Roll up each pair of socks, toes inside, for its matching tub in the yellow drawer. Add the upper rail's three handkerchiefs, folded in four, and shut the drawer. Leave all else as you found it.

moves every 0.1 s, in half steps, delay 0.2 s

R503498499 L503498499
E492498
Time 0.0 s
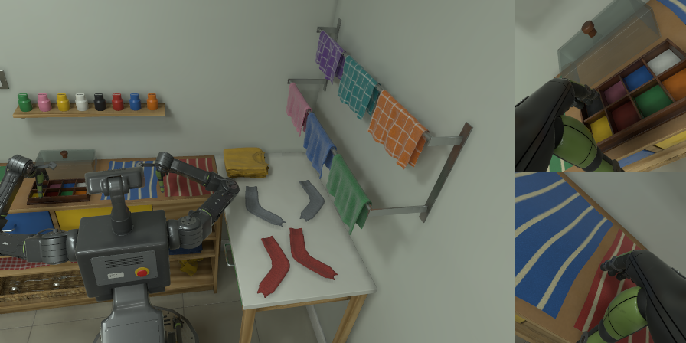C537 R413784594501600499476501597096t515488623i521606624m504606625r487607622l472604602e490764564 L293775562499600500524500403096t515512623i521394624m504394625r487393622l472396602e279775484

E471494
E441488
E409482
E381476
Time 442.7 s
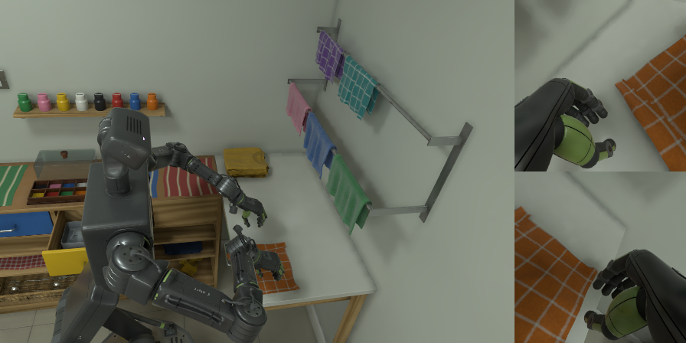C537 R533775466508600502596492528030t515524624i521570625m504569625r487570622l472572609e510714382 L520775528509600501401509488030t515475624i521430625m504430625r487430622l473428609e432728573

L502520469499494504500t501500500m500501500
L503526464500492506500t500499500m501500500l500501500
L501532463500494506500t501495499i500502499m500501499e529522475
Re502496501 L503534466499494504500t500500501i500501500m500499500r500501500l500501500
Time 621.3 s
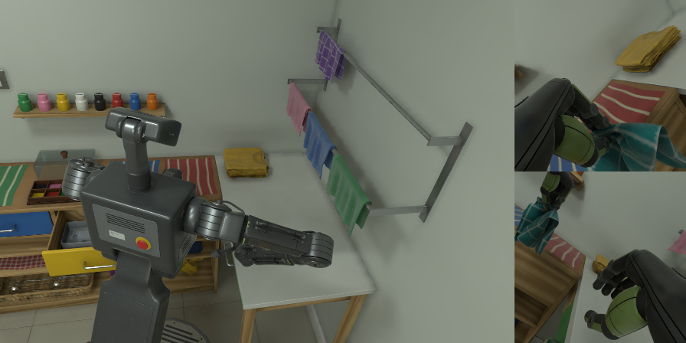C537 R495775516483579560479438576030t515525624i521569625m504569625r488570622l472571609e562708439 L438764568514590542473544414001t513471624i523457623m505453625r488452622l473444608e349732540

hold
hold
hold
L482498497502496499500
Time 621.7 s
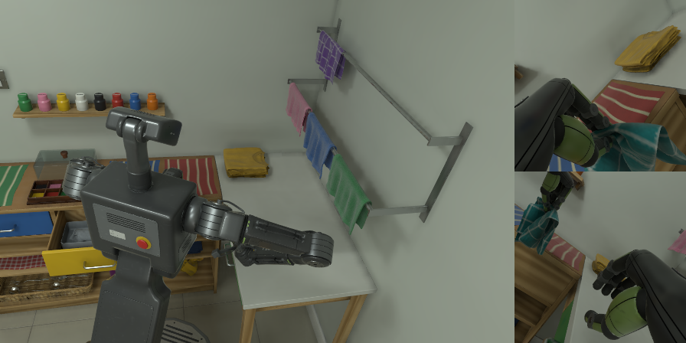C537 R495775516483579560479438576030t515525624i521569625m504569625r488570622l472571609e562708439 L438764568514590542473544414001t513471624i523457623m505453625r488452622l473444608e349732541

L463500494502490499500
L441500491502484499500
L428502488504480499500
L421504486504480501500e455494474
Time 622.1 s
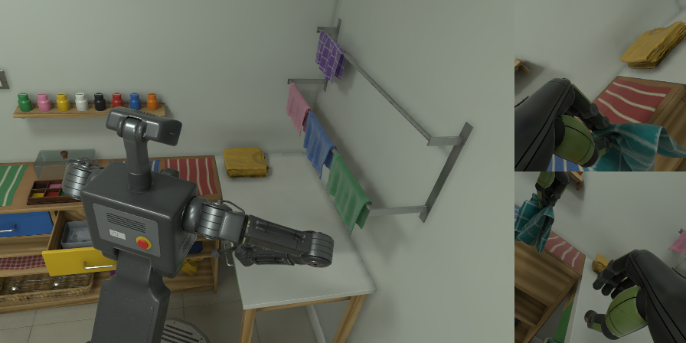C537 R495775516483579559479438576030t515525624i521569625m504569625r488570622l472571609e562708439 L433764567512590543478545413001t513471624i523457623m505453625r488452622l473444608e346732539

L421506486504480501500e453488474
L423508486504482501500e453488470
L424510483504484501500e452486466
L423512481504484501500e452484466
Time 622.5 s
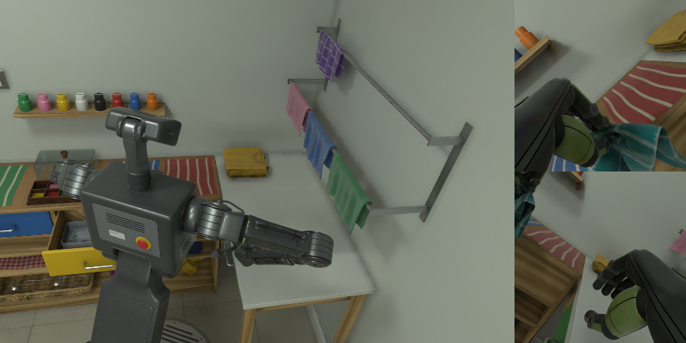C537 R495775516483579559479438576030t515525624i521569625m504569625r488570622l472571609e562708439 L416765565505588547491547412001t513471624i523457623m505453625r488452622l473444608e336731533

L425514481504484499500
L425518481502486499500
L425522481502486501500
L428526482502488501500
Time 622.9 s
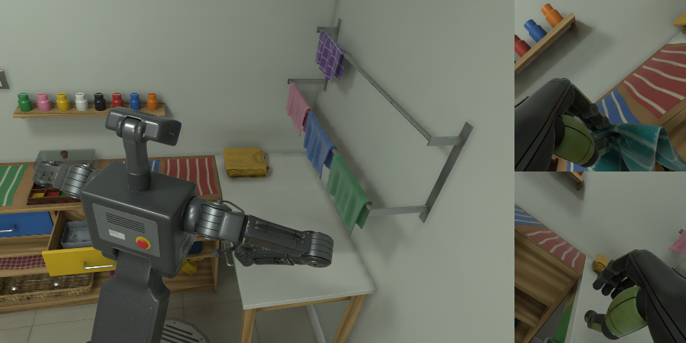C537 R495775516483579559479438576030t515525624i521569625m504569625r488570622l472571609e562708439 L399768561500587550501550413001t512471624i523457623m505453625r488452622l473444608e326728526

L430528481502488501500
L437528483502490501500
L445528485502492501500
L457522488502494499500
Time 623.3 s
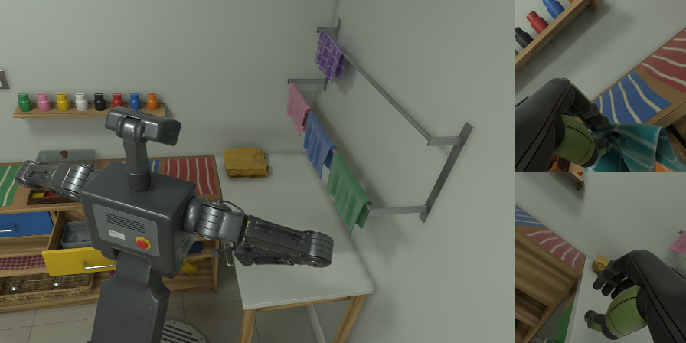C537 R495775516483579560479438576030t515525624i521569625m504569625r488570622l472571609e562708439 L384774557495586551509552415001t512471624i523457623m505453625r488452622l473444608e317722517

L470514490502496499500
L484506496
L496502499
hold
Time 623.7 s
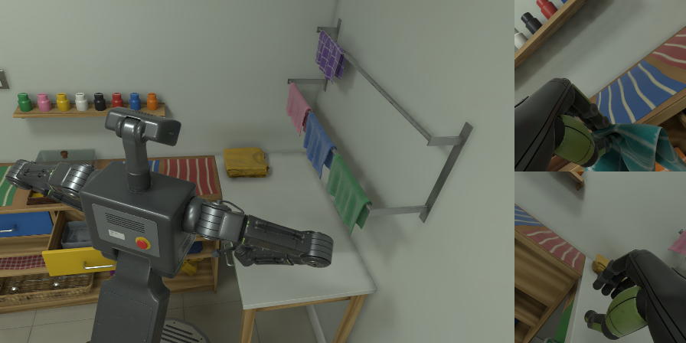C537 R495775516483579560479438576030t515525624i521569625m504569625r488570622l472571609e562708439 L375778555493585553512553416001t512471624i523457623m505453626r488452622l473444608e313719513

hold
hold
hold
L502498499
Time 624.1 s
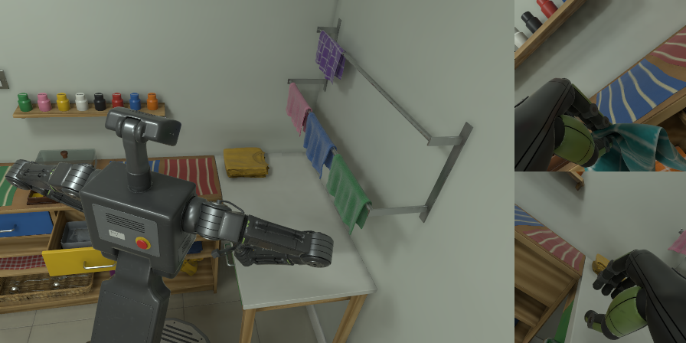C537 R495775516483579560479438576030t515525624i521569625m504569625r488570622l472571609e562708439 L375779555493585552512553416001t512471624i523457623m505453626r488452622l473444608e313719513

hold
hold
L500498500
hold
